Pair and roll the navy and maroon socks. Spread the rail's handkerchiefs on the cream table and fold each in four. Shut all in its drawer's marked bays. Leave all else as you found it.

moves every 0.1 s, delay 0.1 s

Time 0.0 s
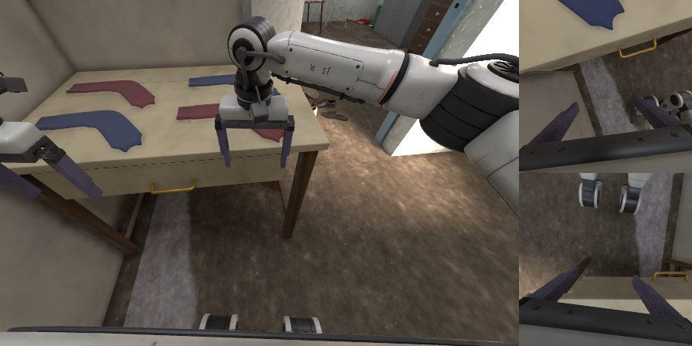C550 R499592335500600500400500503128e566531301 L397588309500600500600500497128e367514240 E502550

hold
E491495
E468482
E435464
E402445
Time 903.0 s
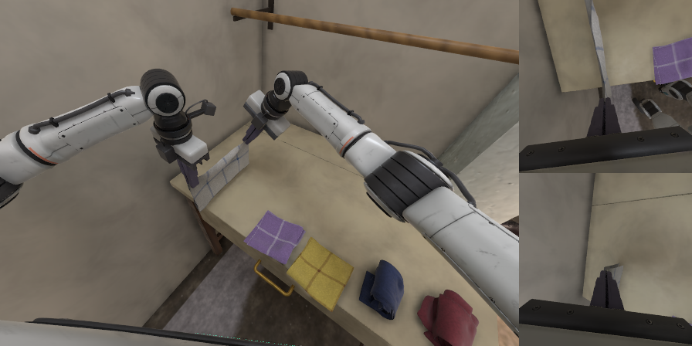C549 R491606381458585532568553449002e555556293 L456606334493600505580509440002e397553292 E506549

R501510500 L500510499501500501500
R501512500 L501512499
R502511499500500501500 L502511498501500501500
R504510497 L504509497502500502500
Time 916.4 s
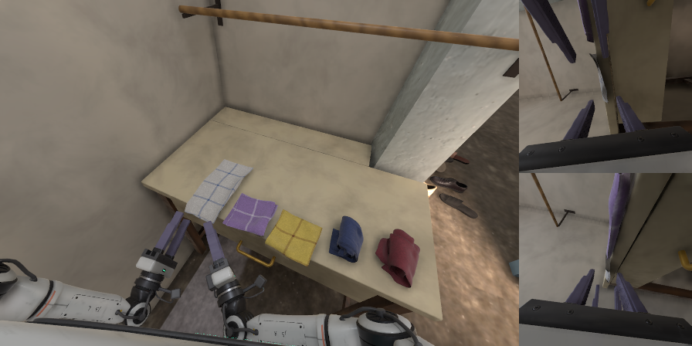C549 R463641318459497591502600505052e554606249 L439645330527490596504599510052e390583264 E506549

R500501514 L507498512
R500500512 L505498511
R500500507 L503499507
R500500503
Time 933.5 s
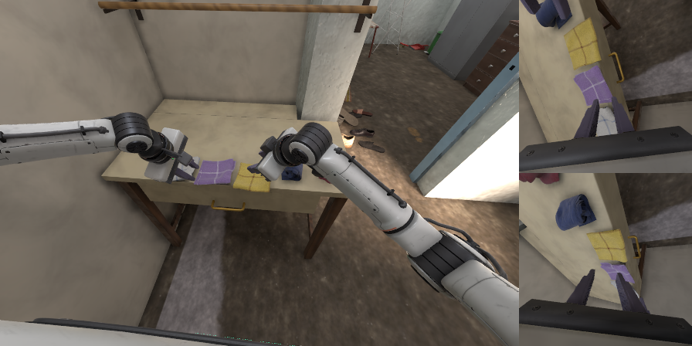C549 R500607356465575556441528424057e579585275 L449618352513590542477544413029e383536283 E506549

R520496501495513491506 L502512482503494490500
R520498501494514495500 L503514486503496491500
R520499501494515499506 L503516490504499493500
R520500501495517501500 L504518492506501494500
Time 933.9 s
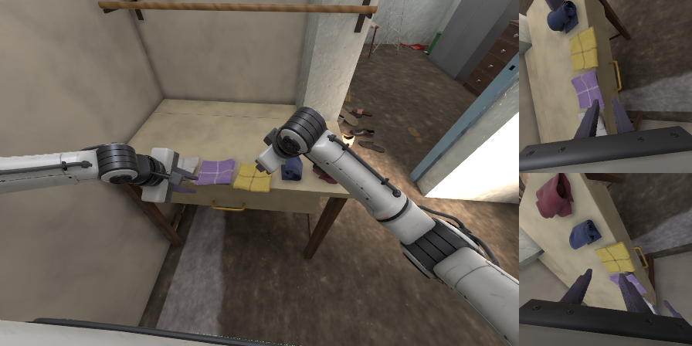C549 R509605356483582554429528436069e576581279 L450624345523585548490551415029e376540274 E506549

R518500501495517504507 L505519492506503495500
R518500502495517505500 L505521493506504496500
R519500502495518505506 L504523494507503496500
R518500502495518505500 L505525494507503495500
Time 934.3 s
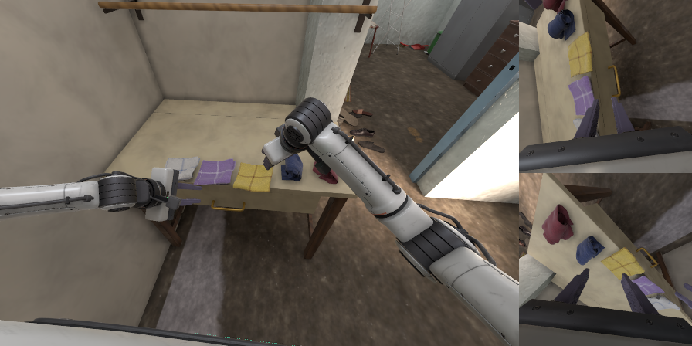C549 R518605356493586551413519455082e574581279 L452632342531578555491560420029e374546270 E506549

R517500502495517505506 L506525495507503495500
R516500502496517504500 L507525495506503496500
R515501503496517504506 L507525496506503496500
R514500502495517505500 L506524497507503496500
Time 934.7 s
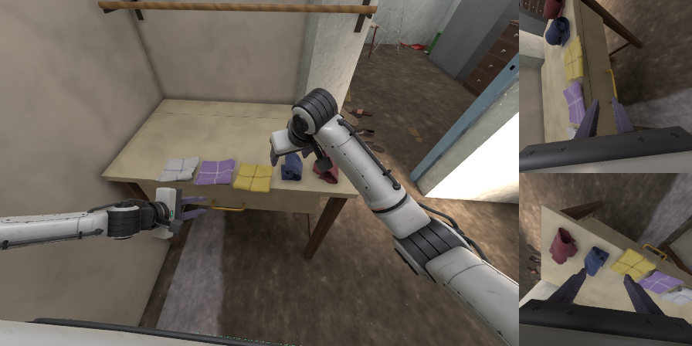C549 R525605357499589546403510479094e573581279 L455644339539570560492568427029e374554267 E506549

R513500502495517505505 L507523497507504496500
R510500502496516504500 L507522498506503496500e506525490
R508501502496514504500 L507520498506503496500e507525489
R507501503498510503500 L507518501505502498500e508524490
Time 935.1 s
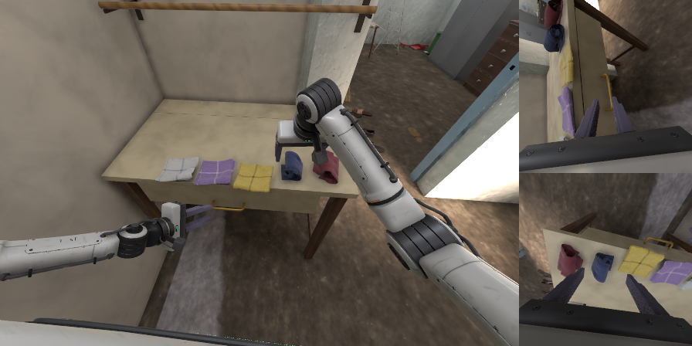C549 R530605358503592539400502503099e570580281 L458654338546561564493575434029e377565262 E506549

R506500503501505501500 L507518504503501499500e510521495
R505500503502501500500 L509516508e512519500
R505502503502500500500 L509515512501500500500e513517502
R504502503502500500500 L509513514501501500500e514516504
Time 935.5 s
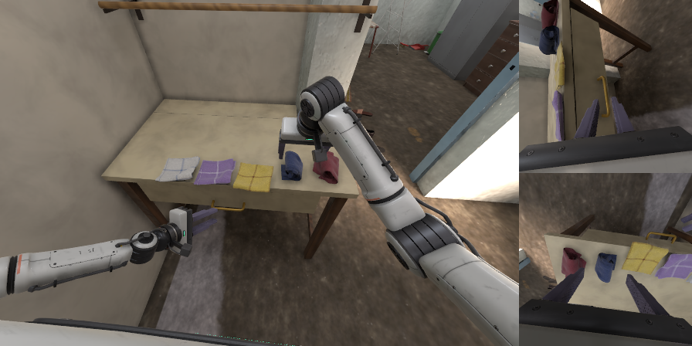C549 R533605359504592539401500510099e570580281 L461662341548558566494577437029e381575260 E506549

R503502503 L509512514501501499500e514515505
R501502502501500499500 L508510514501500499500
R501502501502500499500 L507509512501500500500
L504505507
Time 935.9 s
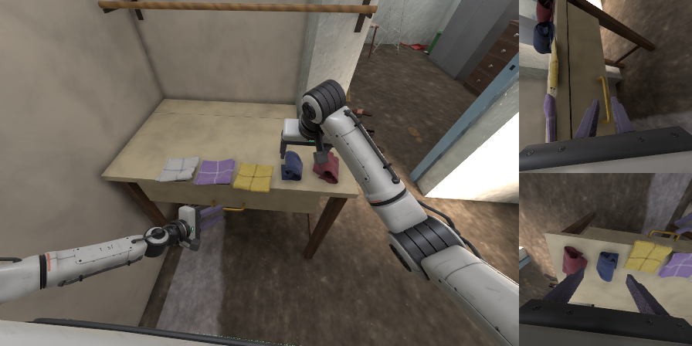C549 R534606360505591542401500510099e571581280 L465667347549556566494578438029e387582262 E506549

hold
R500499501
hold
L500501501
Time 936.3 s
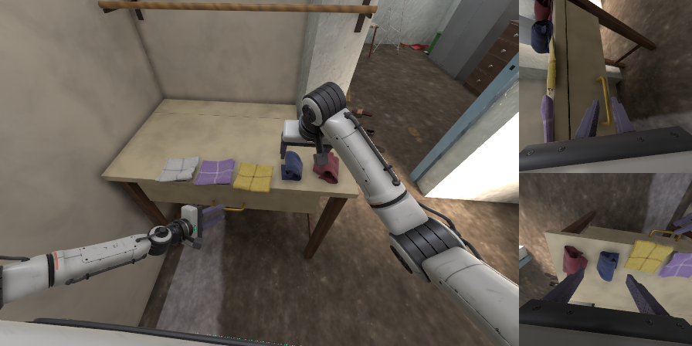C549 R534606361505590542401500510099e571581280 L466667348549556566494579438029e389584262 E506549

L503504505
L505508508501500500496
L507510511
L506511511500499500495
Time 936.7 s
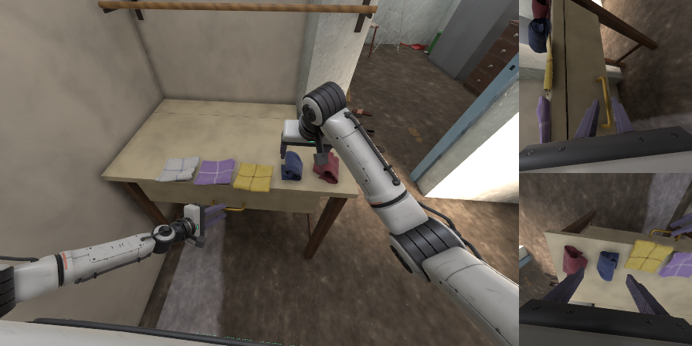C549 R534606361505590542401500510099e571581280 L467670351549556567493579439029e392586263 E506549

L507508511
L506507509
L505506507
L503504504
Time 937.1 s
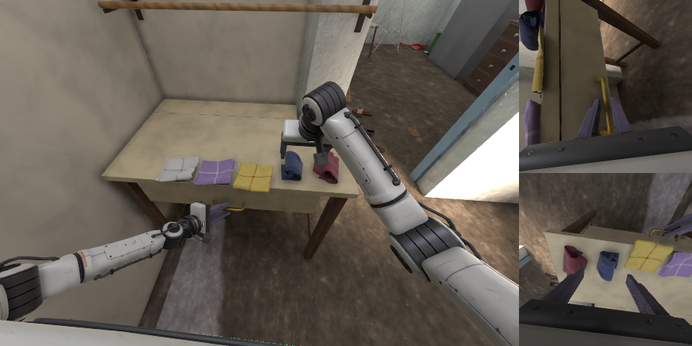C549 R534606361505590542401500510099e571581280 L470674355549556567494579439024e398590264 E506549

L502502502
hold
hold
L500500500500500500487
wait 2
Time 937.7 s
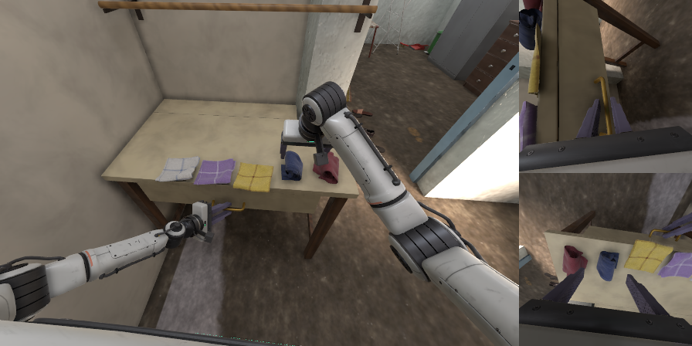C549 R534606361505590542401500510099e571581280 L471674356549556567494579439024e400591264 E506549

hold
hold
hold
L500499500500500500488
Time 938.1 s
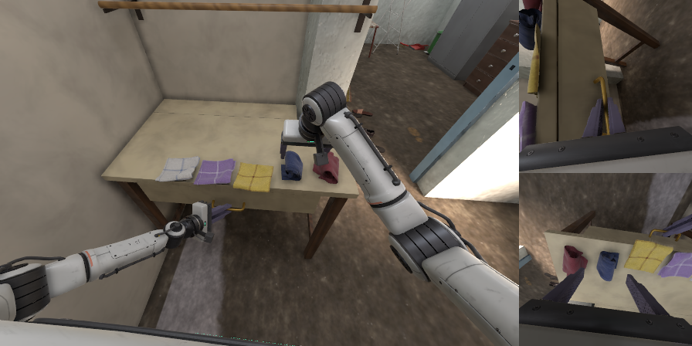C549 R534606361505590542401500510099e571581280 L471674356549556567494579439012e400591264 E506549

hold
L500499501
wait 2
L500499500
L500499499
L500499496
L499499493
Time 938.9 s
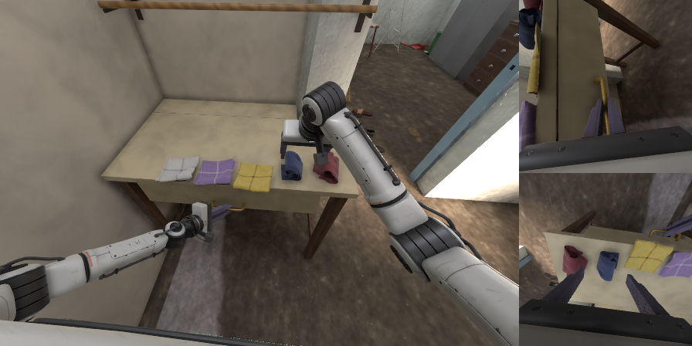C549 R534606360505590542401500510099e571581279 L471675356549556567494579439010e400591264 E506549

L499499489
L499499482
L498499477
L498499473
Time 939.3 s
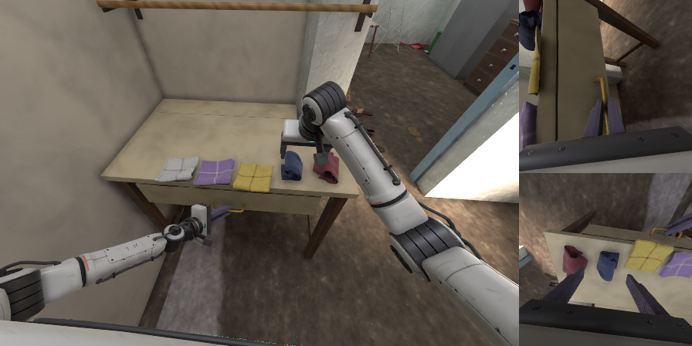C549 R534606360505591542401500510099e571581279 L470674352548555568495579439010e398592262 E506549

L497499471
L497500469
L497500469
L497500469
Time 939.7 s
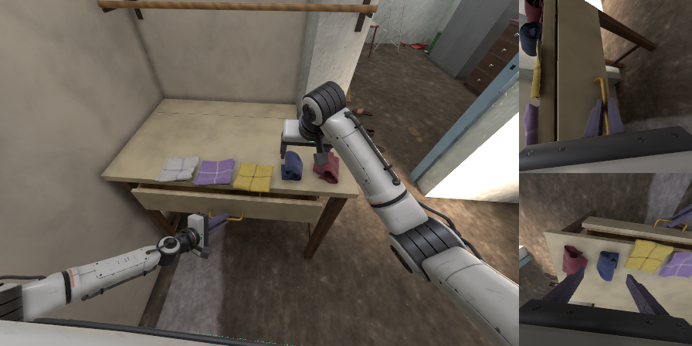C549 R534606360505591542401500510099e571581279 L469674343548555568495579439010e395591256 E506549

L497500469
L497500469
L496500469
L496500469
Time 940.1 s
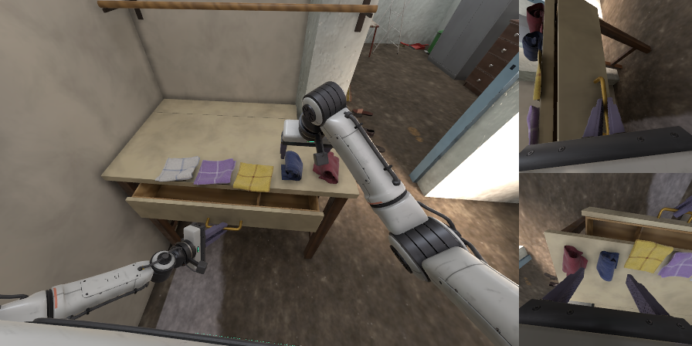C549 R534606360505591542401500510099e571581279 L469674333548555568495579440010e391591249 E506549

L496500469
L496500469
L496500469
L496500469
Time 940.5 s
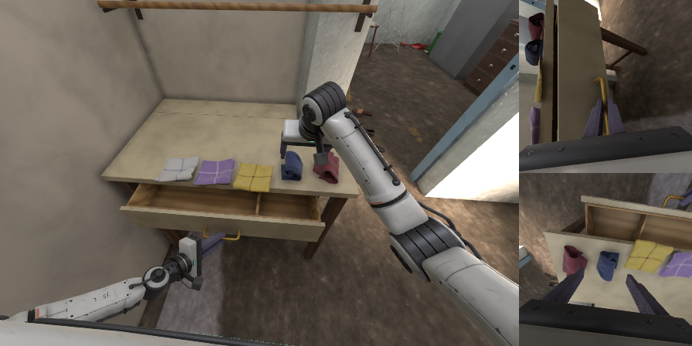C549 R534606360505591542401500510099e571581279 L468674324548555568495580440010e388591242 E506549

L496500468
L496500468
L496500469
L496500473
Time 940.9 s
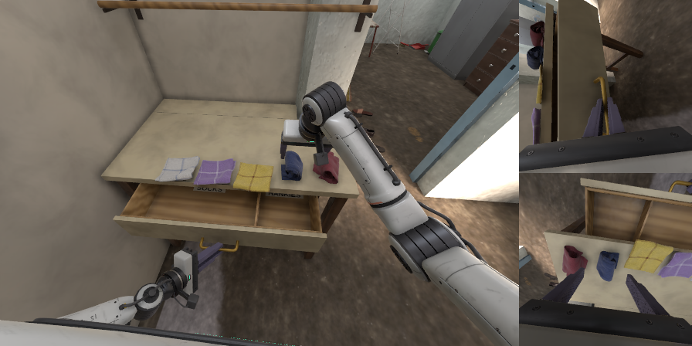C549 R534606360505591542401500510099e571581279 L467674314548555568495580440010e386590235 E506549

L496500478
L497500483
L497500485
hold
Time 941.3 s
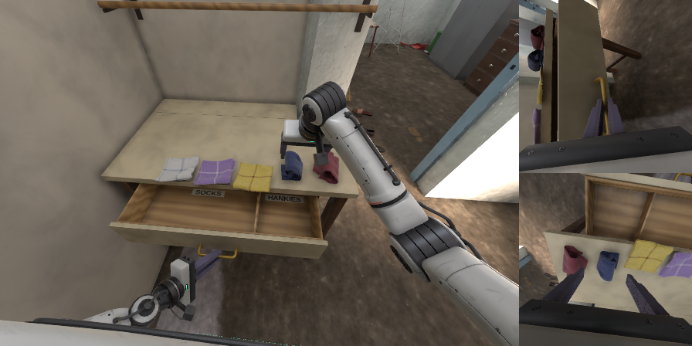C549 R534606360505591542401500510099e571581279 L466674309548555568495580440010e385589232 E506549

hold
hold
L497500489
L497500487
L497500485
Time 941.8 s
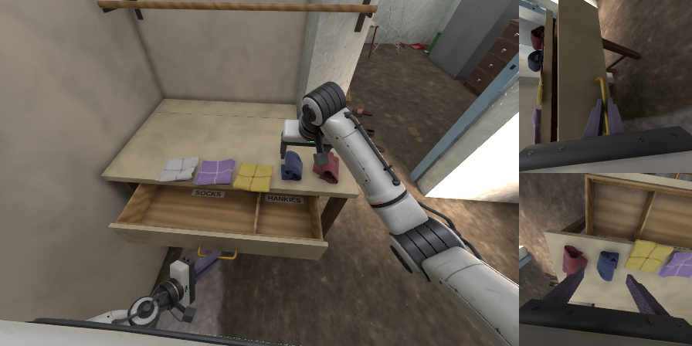C549 R534606360505591542401500510099e571581279 L466674308548555568495580440010e385589231 E506549

L497500484
L497500484
L497500485
L497500485
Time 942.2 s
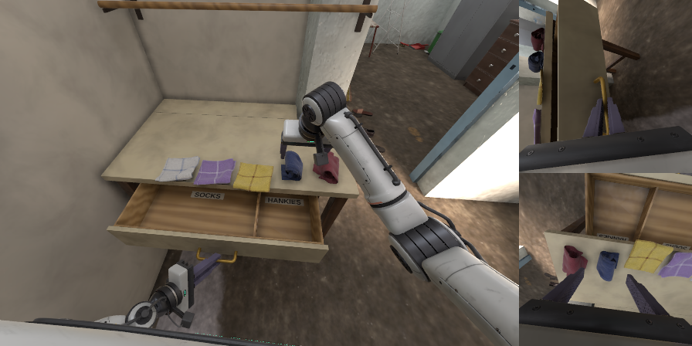C549 R534606360505590542401500510099e571581279 L466674305549555568495580440010e384588230 E506549

L497500485
L496500484
L496500484
L496500485
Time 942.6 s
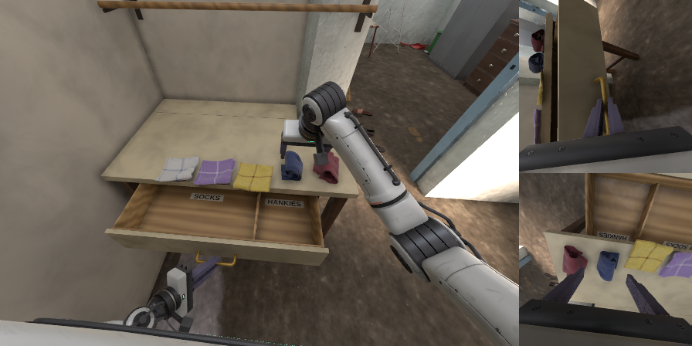C549 R534606360505591542401500510099e571581279 L465674303549555568495580440010e384588229 E506549

L496500485
L496500485
L496500484
L496500485
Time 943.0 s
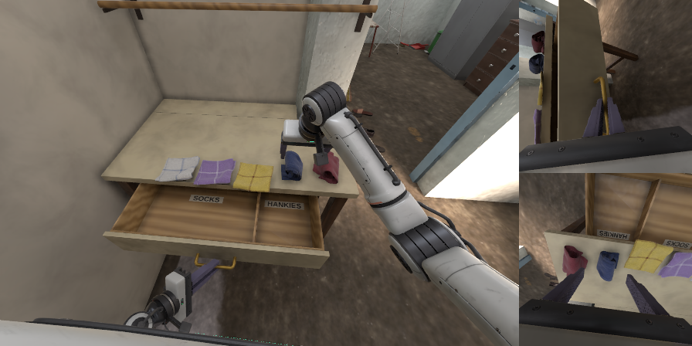C549 R534606360505590542401500510099e571581279 L465674301549555568495580440010e384587228 E506549

L496500485
L496500485
L496500484
L496500484
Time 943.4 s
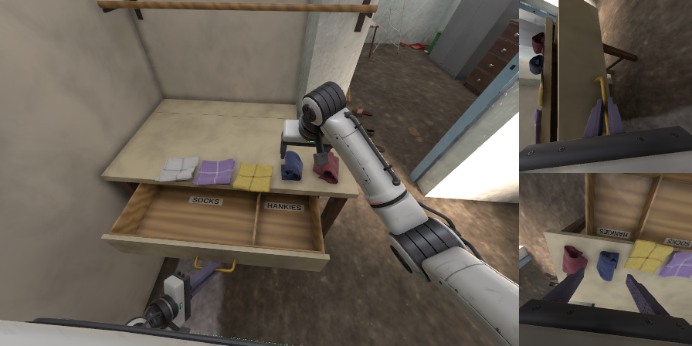C549 R534606360505591542401500510099e571581279 L465674298549555568495580440010e383587227 E506549

L496500484
L496500484
L496500484
L496500484
